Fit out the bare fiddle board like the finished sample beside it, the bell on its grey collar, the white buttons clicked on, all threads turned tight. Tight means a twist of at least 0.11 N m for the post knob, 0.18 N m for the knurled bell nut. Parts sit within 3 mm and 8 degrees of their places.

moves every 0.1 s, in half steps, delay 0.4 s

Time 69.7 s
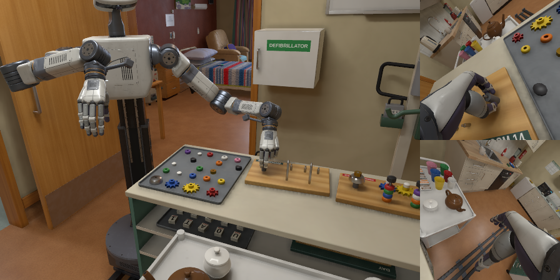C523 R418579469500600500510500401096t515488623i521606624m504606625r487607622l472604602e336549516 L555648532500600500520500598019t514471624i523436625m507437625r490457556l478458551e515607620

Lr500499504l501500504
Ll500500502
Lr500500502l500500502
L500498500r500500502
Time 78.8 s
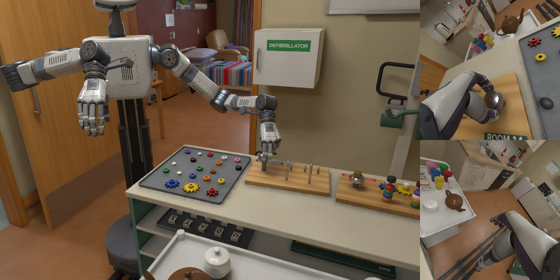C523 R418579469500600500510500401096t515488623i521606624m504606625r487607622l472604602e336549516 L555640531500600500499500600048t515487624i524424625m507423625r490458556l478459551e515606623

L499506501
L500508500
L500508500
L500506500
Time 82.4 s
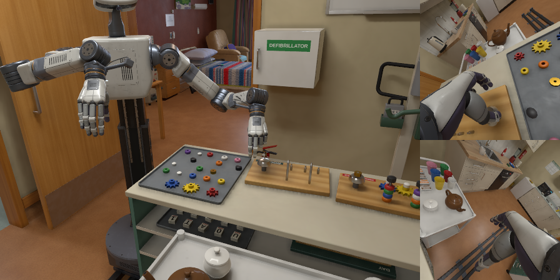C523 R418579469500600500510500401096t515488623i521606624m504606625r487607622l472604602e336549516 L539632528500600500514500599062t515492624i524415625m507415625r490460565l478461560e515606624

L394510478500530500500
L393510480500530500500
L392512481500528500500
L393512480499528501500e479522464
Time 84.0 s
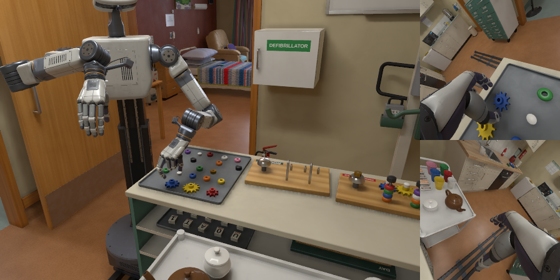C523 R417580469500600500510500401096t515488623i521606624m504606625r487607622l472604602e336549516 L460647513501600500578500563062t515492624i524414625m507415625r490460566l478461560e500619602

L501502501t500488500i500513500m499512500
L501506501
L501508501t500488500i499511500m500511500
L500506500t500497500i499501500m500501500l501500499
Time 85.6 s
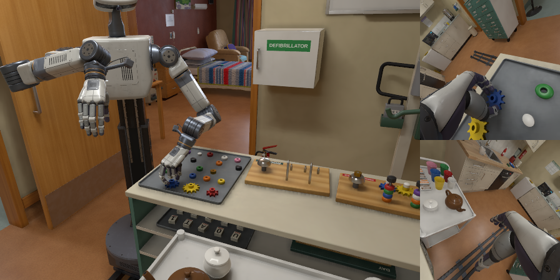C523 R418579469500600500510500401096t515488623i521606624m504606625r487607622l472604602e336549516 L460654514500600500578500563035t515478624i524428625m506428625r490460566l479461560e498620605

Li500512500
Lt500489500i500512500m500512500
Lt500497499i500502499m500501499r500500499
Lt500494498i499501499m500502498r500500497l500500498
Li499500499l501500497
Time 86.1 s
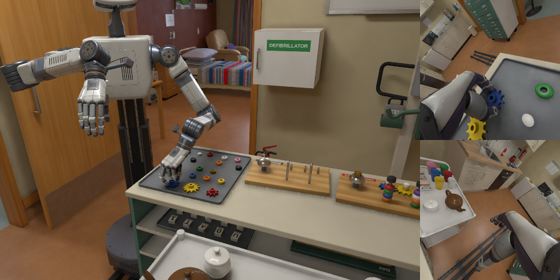C523 R418579469500600500511500401096t515488623i521606624m504606625r487607622l472604602e336549516 L460655514500600500578500563031t515476624i524430625m506430625r490460566l479461560e498620605

L504484501t500493498i499503499m500504498r500500497
L511452502r500500497l501499497
L537436504500496500500r500500497
L573446510500488500500m500504499r500500497l500500498e533478514
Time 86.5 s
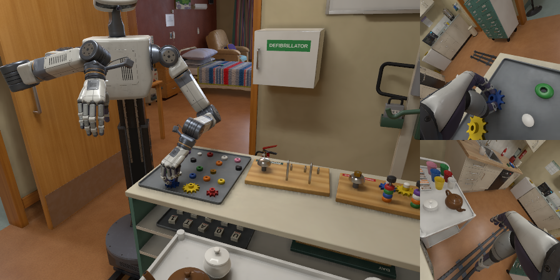C523 R418579469500600500511500401096t515488623i521606624m504606625r487607622l472604602e336549516 L460655514500600500578500563016t515469624i524438625m506438625r490460565l478461559e498620605

L601462515501482501500r500500497l500500498
L612472517501482501500
L614476516500482500500
L614478516501482499500r499499498l500499498
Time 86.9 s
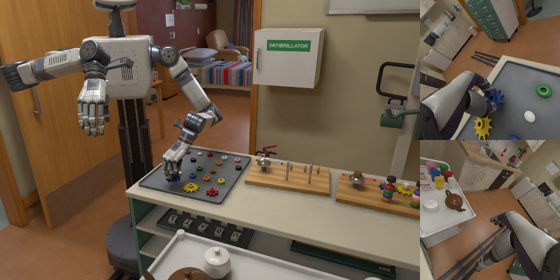C523 R418579469500600500511500401096t515488623i521606624m504606625r487607622l472604602e336549516 L463647514500600499577500563015t515468624i523438625m506438625r490460561l479460555e501618604

L614480516501480499500e528474529
L614478516500480500500e524476525
L614478516500482500500r500498499l500499499e522476520
L617478515501482499500e525474515
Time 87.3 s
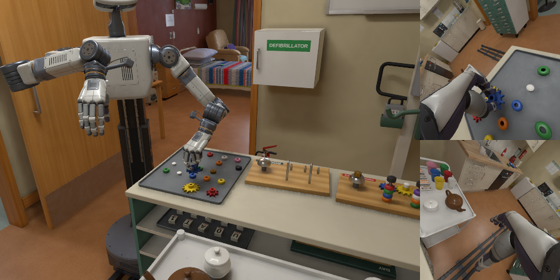C523 R418579469500600500511500401096t515488623i521606624m504606625r487607622l472604602e336549516 L485640517499600500569501573015t515468624i523438625m506438625r491460559l479460553e509612611

L617478515501482499500
L614478516500482500500
L612478517500482500500
L615478517501480499500t500493498m500505498
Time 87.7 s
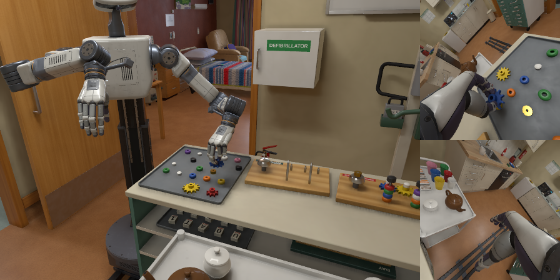C523 R418579469500600500511500401096t515488623i521606624m504606625r487607622l472604602e336549516 L508636521499600500558501581015t515468624i523438625m506438625r490459557l478459552e515607617

L614476516500480497500
L614476516499482499500r500499499
L614478516500482500500
L612478514501482499500
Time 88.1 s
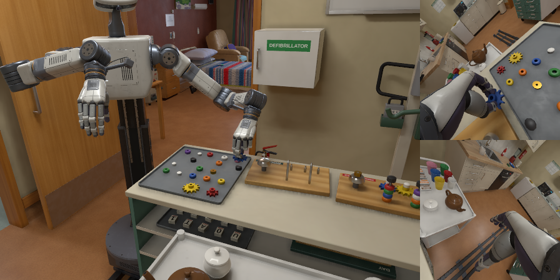C523 R418579469500600500511500401096t515488623i521606624m504606625r487607622l472604602e336549516 L532631524499600500547500588015t515468624i523438625m506438625r490458557l478458551e520602618

L611486516501480499500
L614498516501478499500
L598524515501480499500
L575552510500488497500
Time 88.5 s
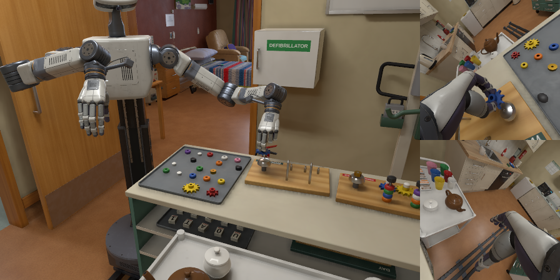C523 R418579469500600500511500401096t515488623i521606624m504606625r487607622l472604602e336549516 L555627527499600500535501594015t515468624i523438625m507438625r490457556l478458551e525595616

L544572505
L518572501
L504556498
L500530500
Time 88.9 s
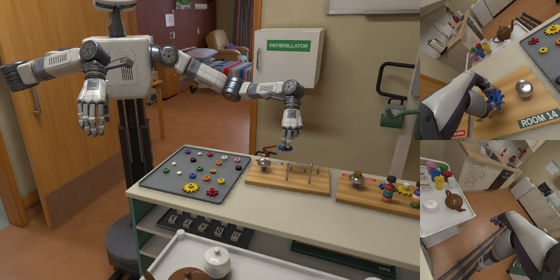C523 R418579469500600500510500401096t515488623i521606624m504606625r487607622l472604602e336549516 L577626531499600500522500598015t515468624i523438625m507438625r490457556l478458551e529588610

L500512500
hold
hold
hold
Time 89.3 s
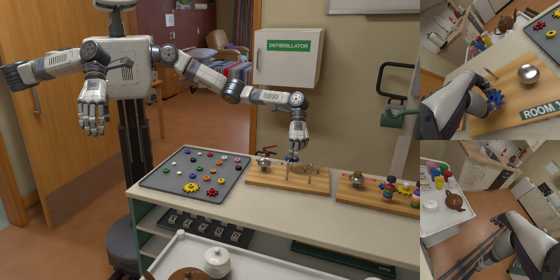C523 R418580469500600500510500401096t515488623i521606624m504606625r487607622l472604602e336549516 L583640531500600500520500598015t515468624i523438625m507438625r490457556l478458551e528589604

L499504499500498500500
L499506499
L499512499
L500516500
L500518500
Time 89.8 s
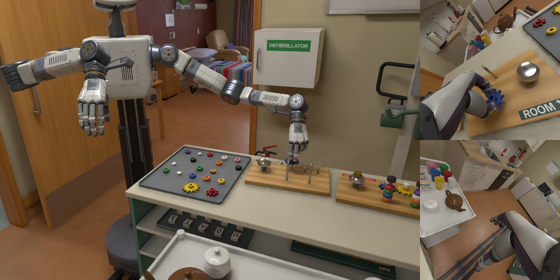C523 R418579469500600500511500401096t515488623i521606624m504606625r487607622l472604602e336549516 L583641531500600500520500598015t515468624i523438625m507438625r490457556l478458551e528590604

L501514499
L500510500
L500508500
hold
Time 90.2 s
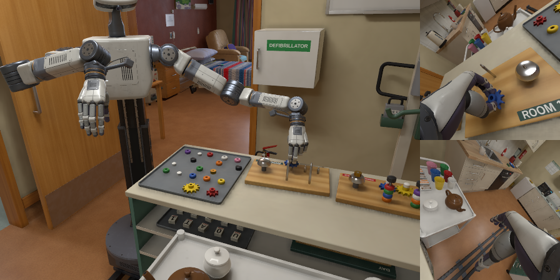C523 R418579469500600500511500401096t515488623i521606624m504606625r487607622l472604602e336549516 L583644531500600500519500598015t515468624i523438625m507438625r490457556l478458551e527590603

hold
hold
L499512499
L497522500
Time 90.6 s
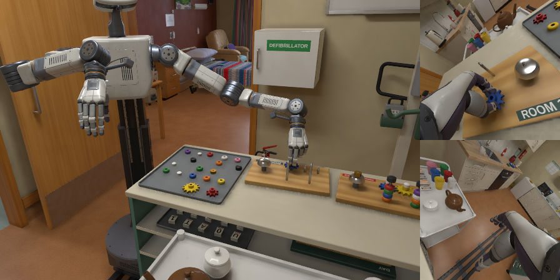C523 R418579469500600500511500401096t515488623i521606624m504606625r487607622l472604602e336549516 L583646531500600500519500598015t515468624i523438625m507438625r490457556l478458551e527591602

L499524501
L500518500
hold
hold
L500502500
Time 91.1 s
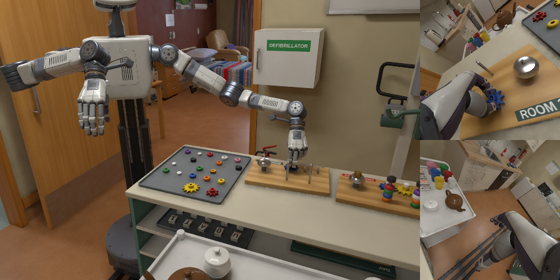C523 R418579469500600500511500401096t515488623i521606624m504606625r487607622l472604602e336549516 L583649531500600500519500598015t515468624i523439625m507438625r490457556l478458551e526591601

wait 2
Lt500496499i500501500m500502499
Lt500501500i500501500m500501500
Lt500502500i500498500m500498500
Lt500504500i500495500m500496500
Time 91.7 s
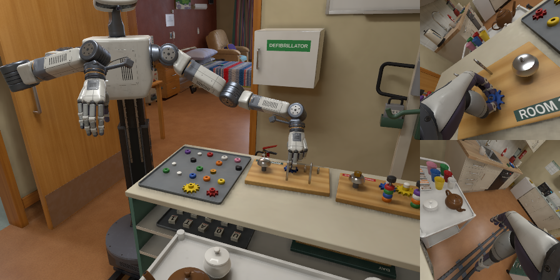C523 R418579469500600500511500401096t515488623i521606624m504606625r487607622l472604602e336549516 L583650531500600500519500598015t515468624i523439625m507438625r490457556l478458551e526592601

Lt500508500i500490500m500490500r500501502l500501501
Lt500510500m500491500r500503503l500500503
Lt501510500i500493500r500501505l500501503
Lt501508500i500495500r500501503l501502506
Lt501504501i500496501r500500502
L500498500t500498501i501497501r500499504l500500503
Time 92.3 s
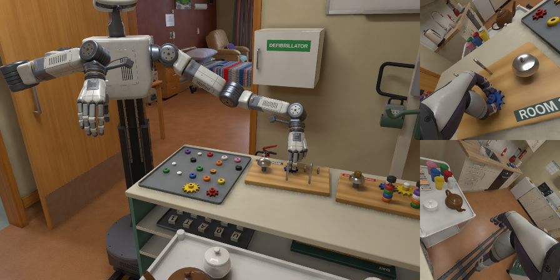C523 R418579469500600500510500401096t515488623i521606624m504606625r487607622l472604602e336549516 L583650531500600500519500598027t515474624i523432625m507432625r490458557l478459552e526592601

L500480500r500500504l500500502
L499452499i501500500
L490424496t500498500i500502500
L471410493r500501501l501500501
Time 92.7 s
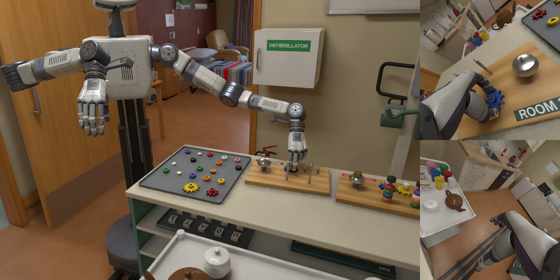C523 R418579469500600500511500401096t515488623i521606624m504606625r487607622l472604602e336549516 L583650531500600500519500598040t515483624i523427625m507428625r490459561l479461558e526592601

L446420488r500501501
L417446480499502501500
L400480475500504503500r500500501
L394500473
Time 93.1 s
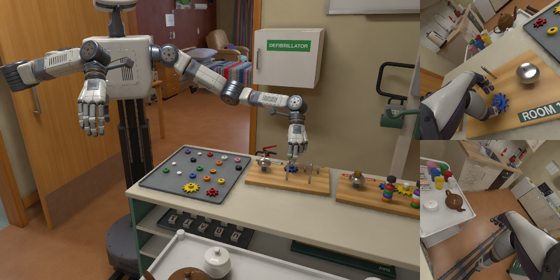C523 R418579469500600500511500401096t515488623i521606624m504606625r487607622l472604602e336549516 L582640531500600500519500598036t515479625i524427626m507428625r490459565l478461559e527591604

L391510473500504500500
L391512473500504500500
L391512473
L391514473500504503500
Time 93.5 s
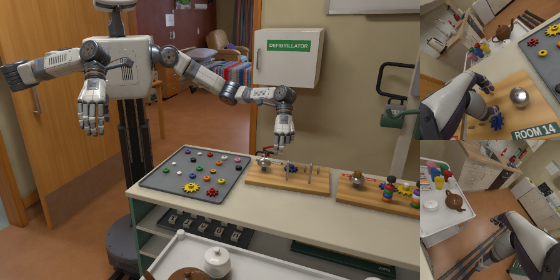C523 R418579469500600500510500401096t515488623i521606624m504606625r487607622l472604602e336549516 L565630527500600500521500598036t515478625i524428626m507428625r490460566l479461560e526594613

L391514473499504501500
L391514473
L393512474500502500500
L391512473500504500500
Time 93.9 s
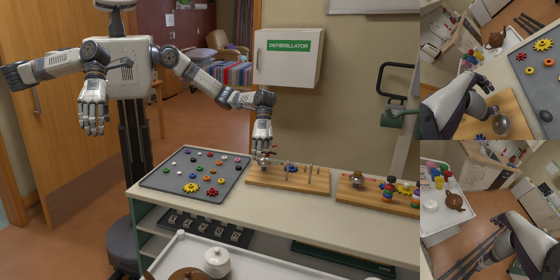C523 R418579469500600500510500401096t515488623i521606624m504606625r487607622l472604602e336549516 L543632521501600500522500597036t515478625i524428626m507428625r490460566l479461560e521600617

L393512471
L393512471499504501500
L391512473
L393512474501504501500e462532467
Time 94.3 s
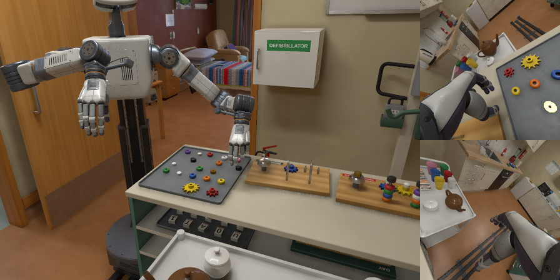C523 R418579469500600500510500401096t515488623i521606624m504606625r487607622l472604602e336549516 L521635516501600500525500597036t515478625i524428626m507428625r490460566l479461560e516606616

L394518476501504501500
L400526475500504500500
L421538482
L456548489
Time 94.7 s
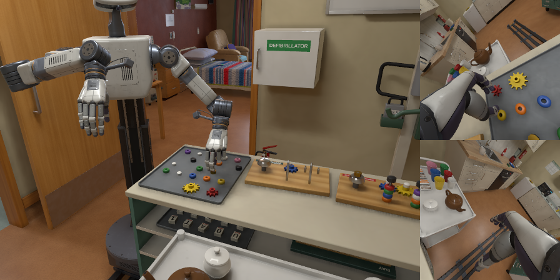C523 R418579469500600500510500401096t515488623i521606624m504606625r487607622l472604602e336549516 L499638510500600500527500596036t515478625i524428626m507428625r490460566l479461560e511611612

L484546496
L499526499
L500508500
hold
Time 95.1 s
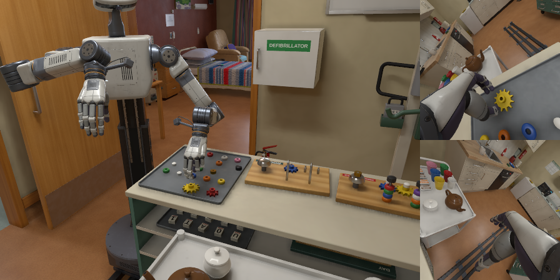C523 R417579469500600500510500401096t515488623i521606624m504606625r487607622l472604602e336549516 L480644505500600500529500596036t515478625i524428626m507428625r490460566l479461560e502617606

hold
L500512500
L501524501
L501530501
L501526501
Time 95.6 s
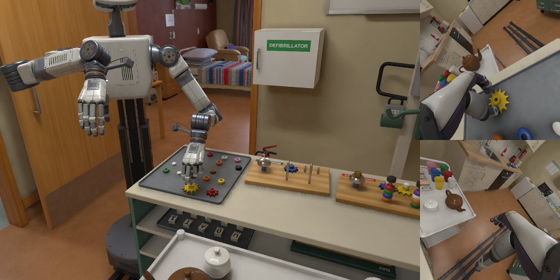C523 R418579469500600500511500401096t515488623i521606624m504606625r487607622l472604602e336549516 L480649505500600500529500596036t515478625i524428626m507428625r490460566l479461560e500619606

L500518500
L500510500
hold
hold
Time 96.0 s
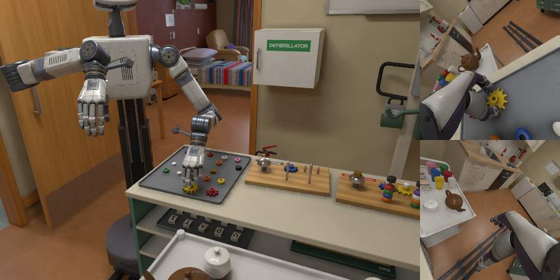C523 R418579469500600500511500401096t515488623i521606624m504606625r487607622l472604602e336549516 L480652505500600500529500596036t515478625i524428626m507428625r490460566l479461560e499620607

Lt500494500i500507500m500505501
Lt500488500i500513500m500511501
Lt500488500i500513500m500512500
Lt500497499i499502499m500502499
Lt500497498i499500498m499499498r500500498l500500498
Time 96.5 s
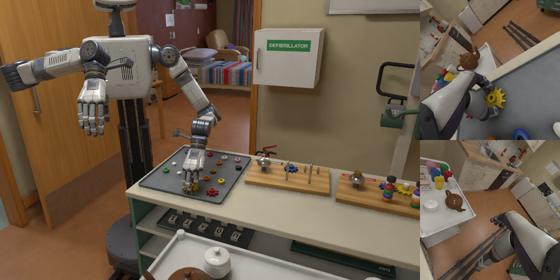C523 R418579469500600500510500401096t515488623i521606624m504606625r487607622l472604602e336549516 L480655505500600500529500596036t515478625i524428626m507428625r490460566l479461560e499620608

Lt500495497m499500498r500500497
L501496499i500502499l501500497
L506470500t500498500i500502500m500502500r500500497
L516442504r500500497l500500498
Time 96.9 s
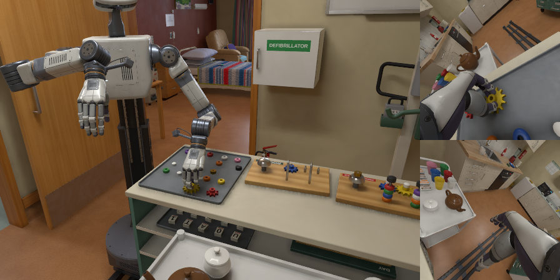C523 R418579469500600500511500401096t515488623i521606624m504606625r487607622l472604602e336549516 L480655505500600500529500596016t515469625i524439626m507437626r490460566l479461560e499620608

L547436508500490500500l500500498
L578448515500482500500t500497500r500500497l500500498e529482516
L600460519500478500500t500496499r500499498l500499498e529482524
L607468520501478501500m500502500
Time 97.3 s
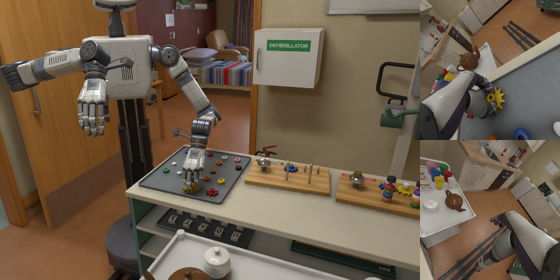C523 R418579469500600500511500401096t515488623i521606624m504606625r487607622l472604602e336549516 L480653505500600500529500596016t515467623i524438624m506436624r490460563l479461557e500620607

L607472520500478500500i500502500r499499499l500499499
L607472520500476500500m500503499r499499499
L605470519500476500500
L605472519500478500500
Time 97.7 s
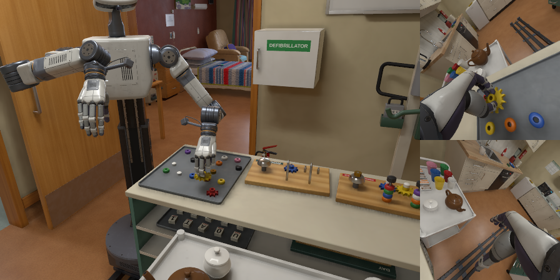C523 R418580469500600500511500401096t515488623i521606624m504606625r487607622l472604602e336549516 L494642508500600500519500598016t515468624i524438625m506436625r491460560l479460554e505616610

L605472519500478500500
L607472520501478499500
L605472519501478499500
L605470519500478500500e520478496
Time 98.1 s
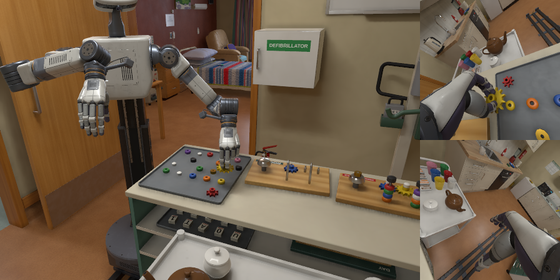C523 R418579469500600500511500401096t515488623i521606624m504606625r487607622l472604602e336549516 L515636512499600500503500600015t515468624i524439625m506437625r490459559l478459554e512611614

L605470519500476500500e518478492
L605472519501476499500
L608470519500478497500
L607470520499478499500
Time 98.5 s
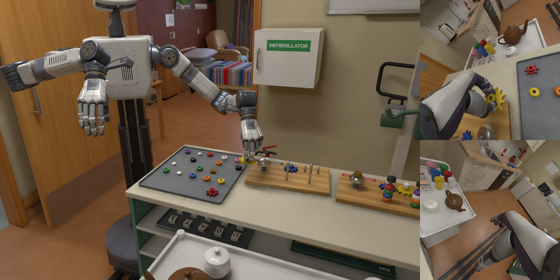C523 R418579469500600500511500401096t515488623i521606624m504606625r487607622l472604602e336549516 L537630516500600500488500599015t515468624i524439625m506437625r490459559l478459554e517605616

L607470520500478500500t501496499l500500499
L605472519501476499500i499502499
L605482519501474499500t501495499i499503499m500503499r500499499
L603496519501474499500t501494499
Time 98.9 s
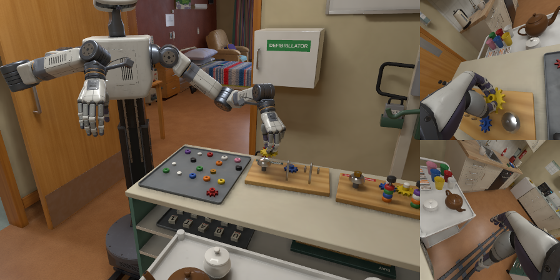C523 R418579469500600500510500401096t515488623i521606624m504606625r487607622l472604602e336549516 L559624520499600500472500596015t515468624i524439625m506437625r490459559l478459554e521600614

L591524516500480500500t501493498r500499498l500499499
L568552512499486499500m500503499
L541576506i500504499l500499499
L520586502t500494499m500504499
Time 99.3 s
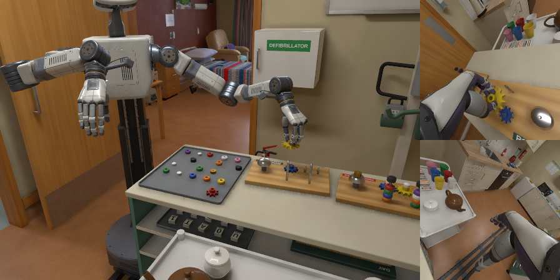C523 R418579469500600500511500401096t515488623i521606624m504606625r487607622l472604602e336549516 L580619524499600500456500590015t516468624i523439625m506437625r490458558l478459553e526593610

L506580500
L500566500
L500540500t500496499i499502500m500502499
L499518499r500500501l501501501
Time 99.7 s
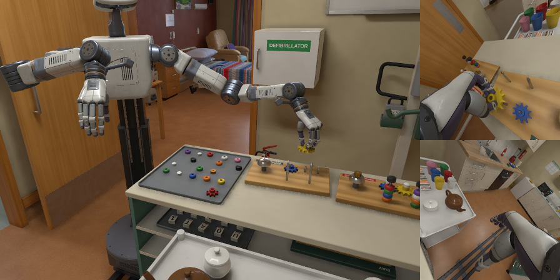C523 R418579469500600500510500401096t515488623i521606624m504606625r487607622l472604602e336549516 L596627527499600500446500584014t516467624i523439625m506437625r490457557l478458552e527591605

L499504499
L500502500
hold
L500500500
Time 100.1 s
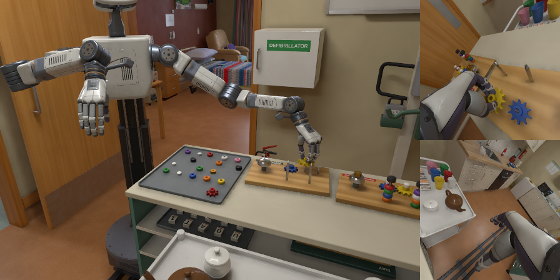C523 R418579469500600500510500401096t515488623i521606624m504606625r487607622l472604602e336549516 L596641527499600500447500585014t516468624i524439625m506437625r490457556l478458551e525594603

hold
hold
L499500499500498500500
L498500496500496500500
